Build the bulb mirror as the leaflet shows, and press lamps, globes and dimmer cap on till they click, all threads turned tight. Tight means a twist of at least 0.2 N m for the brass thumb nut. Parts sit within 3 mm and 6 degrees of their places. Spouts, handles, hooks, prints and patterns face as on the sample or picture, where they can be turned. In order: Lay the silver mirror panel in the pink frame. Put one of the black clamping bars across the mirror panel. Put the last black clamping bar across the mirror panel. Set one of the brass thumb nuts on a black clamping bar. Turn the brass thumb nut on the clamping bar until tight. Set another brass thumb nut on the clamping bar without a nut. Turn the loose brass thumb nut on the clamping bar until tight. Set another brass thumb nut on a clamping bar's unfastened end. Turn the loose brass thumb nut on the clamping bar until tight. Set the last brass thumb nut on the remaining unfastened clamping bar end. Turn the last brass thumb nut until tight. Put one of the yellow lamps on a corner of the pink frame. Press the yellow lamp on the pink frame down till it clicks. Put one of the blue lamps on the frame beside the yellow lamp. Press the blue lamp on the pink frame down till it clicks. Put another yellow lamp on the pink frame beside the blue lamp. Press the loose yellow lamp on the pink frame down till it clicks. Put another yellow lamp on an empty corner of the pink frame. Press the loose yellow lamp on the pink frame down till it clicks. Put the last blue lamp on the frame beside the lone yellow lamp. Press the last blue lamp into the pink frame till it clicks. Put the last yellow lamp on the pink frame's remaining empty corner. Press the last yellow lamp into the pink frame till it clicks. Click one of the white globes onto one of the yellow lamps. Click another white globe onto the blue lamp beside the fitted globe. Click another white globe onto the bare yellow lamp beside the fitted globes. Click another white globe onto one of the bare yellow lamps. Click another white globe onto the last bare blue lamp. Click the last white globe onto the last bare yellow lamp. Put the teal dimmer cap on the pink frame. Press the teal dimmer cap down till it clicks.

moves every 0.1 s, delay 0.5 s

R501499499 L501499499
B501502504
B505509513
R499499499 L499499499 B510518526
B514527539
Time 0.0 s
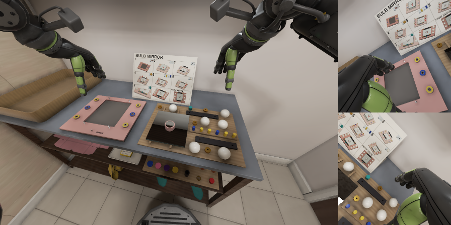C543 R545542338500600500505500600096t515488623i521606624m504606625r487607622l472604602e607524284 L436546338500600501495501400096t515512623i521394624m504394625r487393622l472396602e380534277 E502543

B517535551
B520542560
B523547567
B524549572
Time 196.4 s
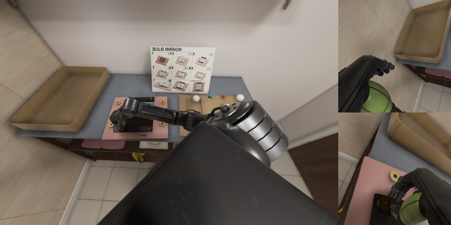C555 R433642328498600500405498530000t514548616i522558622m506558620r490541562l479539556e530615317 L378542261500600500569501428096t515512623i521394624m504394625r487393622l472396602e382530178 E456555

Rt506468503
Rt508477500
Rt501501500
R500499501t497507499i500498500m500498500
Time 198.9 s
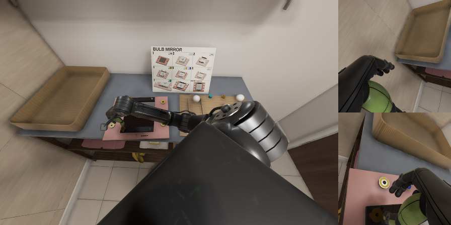C555 R432636328500600499414501550037t515521625i524572625m507573625r490540566l479539560e524615315 L378542261500600500569500428096t515512623i521394624m504394625r487393622l472396602e383530178 E456555

R505500496500517500500e491496501
R505500496500517500500e490499496
R505500495500517499500
R505500495500517499500
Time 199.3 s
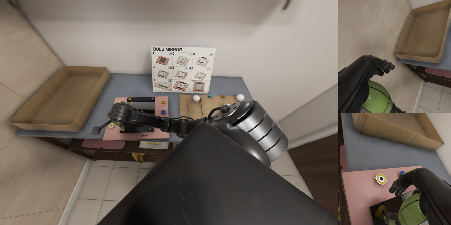C555 R434636326500600500430500572037t515521625i524572625m507573625r490540566l479539560e521618310 L378542261500600500569500428096t515512623i521394624m504394625r487393622l472396602e383530178 E456555

R504500496500515500500
R503500498500509500500
R502500499500504500500
R502499500
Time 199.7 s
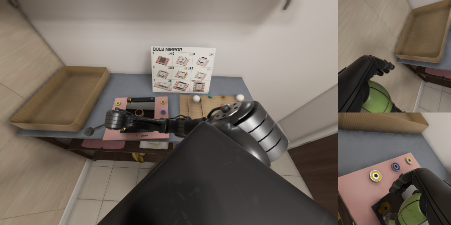C555 R435637325500600500452500588037t515521625i524572625m507573625r490540566l479539560e518617310 L378542261500600500569500428096t515512623i521394624m504394625r487393622l472396602e383530178 E456555

hold
hold
hold
R501502500
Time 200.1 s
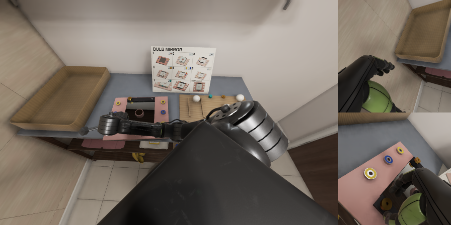C555 R437637323500600500472500596037t515521625i524572625m507573625r490540566l479539560e514618306 L378542261500600500569500428096t515512623i521394624m504394625r487393622l472396602e383530178 E456555

R501506501
R501510501
R501511501
R501509501
R501505500
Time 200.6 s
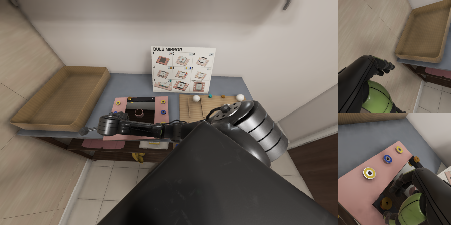C555 R437637323500600500473500596037t515521625i524572625m507573625r490540566l479539560e514618305 L378542261500600500569500428096t515512623i521394624m504394625r487393622l472396602e383530178 E456555

hold
hold
Rt500506500i500495500m500495500
hold
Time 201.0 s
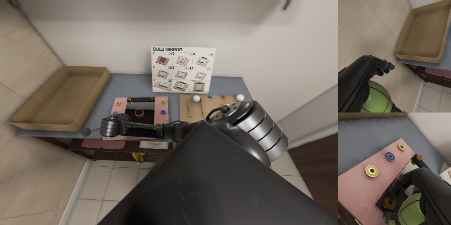C555 R437642324500600500473500596037t515521625i524572625m507573625r490540566l479539560e515619305 L378542261500600500569500428096t515512623i521394624m504394625r487393622l472396602e383530178 E456555

Ri500495500m500495500
Rt500505500i500495500m500495500
Rt500505500i500495500m500495500
Rt500500499i500495500m500495500
Rt500502499i500499499m500499499
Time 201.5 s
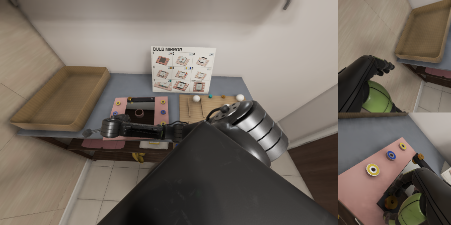C555 R437643324500600500473500596035t515522625i524571625m507572625r490540566l479539560e516619304 L378542261500600500569500428096t515512623i521394624m504394625r487393622l472396602e383530178 E456555

Rt501509497i499496498m499497498r500500499l500500499
Rt502516496i499494498m499494497r500500497l500500497
Rt502519495i499492498m499492497l501500497
Rr500500497
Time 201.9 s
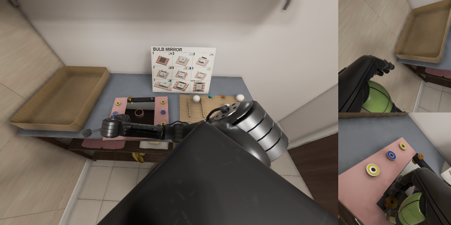C555 R437643324500600500473500596023t515528625i524565626m507565626r490540566l479539560e516619304 L378542261500600500569500428096t515512623i521394624m504394625r487393622l472396602e383530178 E456555

Rt501517495i499491497r500500497l501501497
hold
Rr500500497
Rr500500497l500500498
hold
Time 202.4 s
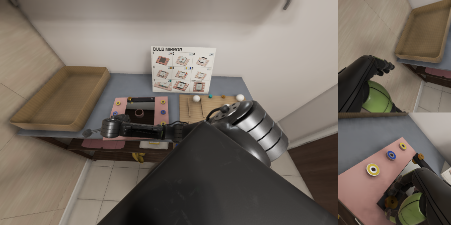C555 R437643323500600500473500596020t515529624i524564625m506564625r490540564l479539557e516619304 L378542261500600500569500428096t515512623i521394624m504394625r487393622l472396602e383530178 E456555

Rt501514496i498493498m501495498r500501497l500500498
Rt501511497i498494499m501496499l500501498
R501499502
R500499503r499501499
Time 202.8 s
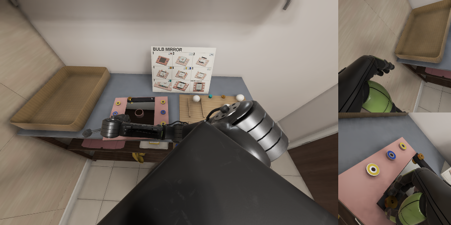C555 R437643324500600500473500596019t515529624i524564625m506563625r490540560l479540554e516619304 L378542261500600500569500428096t515512623i521394624m504394625r487393622l472396602e383530178 E456555

R500499504500501500500t501513496l500501499
R500499506t502516496r499501499
R499499508t502519495i500494498m500496498r500501499
R499499509501502500500
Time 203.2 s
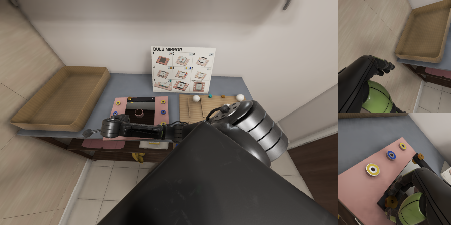C555 R437643324500600500473500596020t515529624i523564625m506564625r491541557l479541552e516619304 L378542261500600500569500428096t515512623i521394624m504394625r487393622l472396602e383530178 E456555

R499499510i500497499
R499499510r500501500
R500499510501502501500
R500499511m499498500
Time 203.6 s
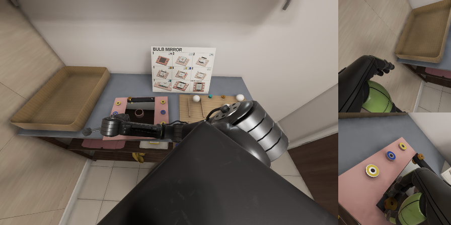C555 R436643325500600499473501596021t514526625i523561625m507561625r490542556l478542551e515619305 L378542261500600500569501428096t515512623i521394624m504394625r487393622l472396602e383530179 E456555

R499499512501502500500m499499500
R499499512t503522494
R500499512501502500500
R500499512m500497498
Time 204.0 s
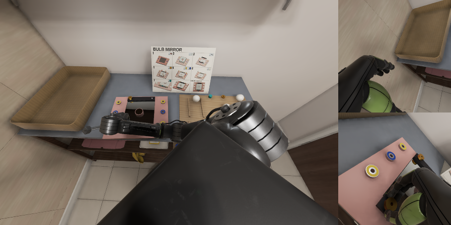C555 R435643327501600499475501597021t514525625i523560625m507561624r490543556l478542551e514618306 L378542261500600500569501428096t515512623i521394624m504394625r487393622l472396602e383530179 E456555

R500499512501502500500
R500499511
R500499510501502501500i499499499m500499500
R501499509
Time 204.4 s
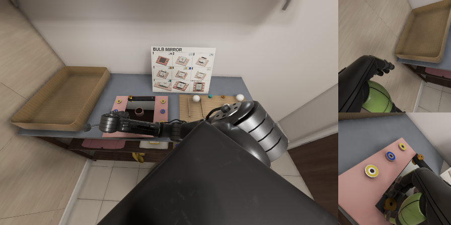C555 R434643329500600500476501597021t514524625i523560625m506560624r490543556l478542551e513618306 L378542262500600500569501428096t515512623i521394624m504394625r487393622l472396602e383530179 E456555

R501499508
Ri500498500
hold
Ri500497499
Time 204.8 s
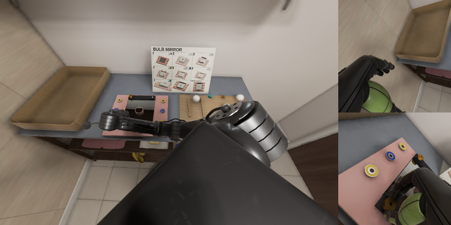C555 R434643331501600499478501598020t515524625i523560625m506558623r490543556l478542551e513617307 L378542262500600500569501428096t515512623i521394624m504394625r487393622l472396602e383530179 E456555

Rt502521494i499496499
R501499500500500500500
Ri499495499m500497499
Ri499493498m500496498
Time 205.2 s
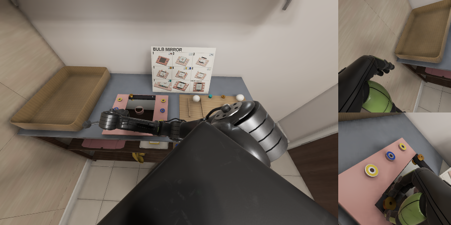C555 R434643332500600500479500598020t515526625i523562625m506559623r490543556l478542551e512617307 L378542262500600500569501428096t515512623i521394624m504394625r487393622l472396602e383530179 E456555

Rt501518495
hold
hold
hold
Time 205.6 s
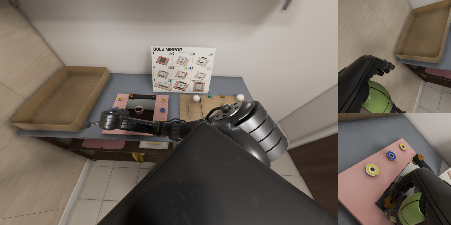C555 R434642332500600500479500598019t515529624i523564625m506560624r490543556l478542551e512617307 L378542261500600500569500428096t515512623i521394624m504394625r487393622l472396602e383530179 E456555

hold
Rt501513496i499494498m500496498
Rt500504499i500498499m500499499
Rt500499500i500501500m500501500
Rt500497500i500503500m500503500
Rt500495500i500505500m500505500
Rt500492500i500508500m500510501r500498503l500498504
Rt500494500i500505500r500499503l500499503
Rt500497500r500498506l501498506
Rl500499503
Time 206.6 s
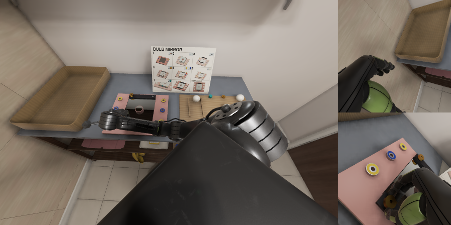C555 R434642332500600500479500598021t515528625i524566625m506562624r490543556l478542551e512617306 L378542261500600500569500428096t515512623i521394624m504394625r487393622l472396602e383530178 E456555

Rt500501500l500500502
Rr500500502l500500502
Rr500500502
Rr500500502
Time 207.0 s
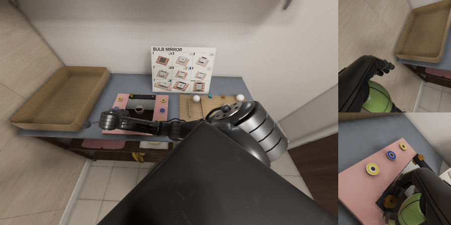C555 R434643332500600500479500598037t515521624i524573625m506571625r490542559l478540554e512617306 L378542261500600500569500428096t515512623i521394624m504394625r487393622l472396602e383530178 E456555

Rr500500502l501500502
hold
R501499500500499500500
R501499501501493500500r500499501
R501499503502484501500
R501500503502471501500
R501500502501459500500
